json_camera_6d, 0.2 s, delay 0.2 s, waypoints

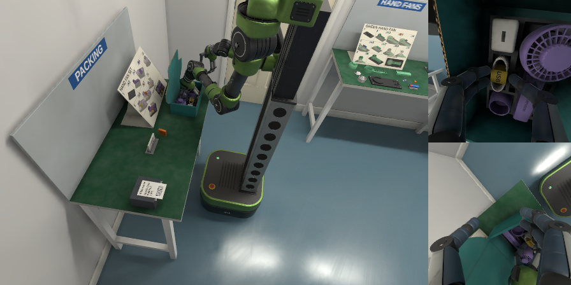R -55 -491 1562, -31 41 86, 64 75 -13, 70, tips 0 -44 146, 12 43 147, -12 43 147. L -146 -278 1546, 12 64 76, -99 0 16, 31, tips 0 24 145, 12 -24 147, -12 -24 146. Base. Camera 1083, 8 -63 -78
{"right": {"position": [-0.055, -0.491, 1.562], "rotation": [0.701, -0.513, 0.495, 0.644, 0.754, -0.131], "gripper": 0.070, "thumb": [0.000, -0.044, 0.146], "index": [0.012, 0.043, 0.147], "middle": [-0.012, 0.043, 0.147]}, "left": {"position": [-0.146, -0.278, 1.546], "rotation": [-0.100, 0.768, -0.633, -0.987, 0.002, 0.159], "gripper": 0.031, "thumb": [0.000, 0.024, 0.145], "index": [0.012, -0.024, 0.147], "middle": [-0.012, -0.024, 0.146]}, "base": [0.000, 0.000, 0.000]}

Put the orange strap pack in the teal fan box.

{"right": {"position": [-0.055, -0.492, 1.563], "rotation": [0.706, -0.512, 0.490, 0.639, 0.759, -0.128], "gripper": 0.070, "thumb": [0.000, -0.044, 0.146], "index": [0.012, 0.044, 0.147], "middle": [-0.012, 0.042, 0.147]}, "left": {"position": [-0.153, -0.304, 1.514], "rotation": [-0.104, 0.768, -0.632, -0.987, -0.004, 0.158], "gripper": 0.034, "thumb": [0.000, 0.026, 0.145], "index": [0.012, -0.025, 0.147], "middle": [-0.012, -0.024, 0.146]}, "base": [0.000, 0.000, 0.000]}
